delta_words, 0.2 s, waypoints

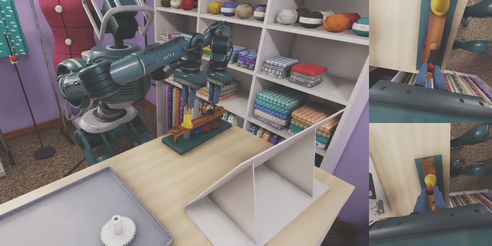R 28 359 742, 0 100 -1, -75 0 66, 17. L 131 385 840, -1 100 -1, -64 0 77, 17. Base. Camera 520, 2 51 86, 100 -4 0

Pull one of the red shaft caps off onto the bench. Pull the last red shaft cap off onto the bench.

R right 8 down 10 near 21 ccw 11 close 17 L right 13 down 5 near 13 close 17 B500500500
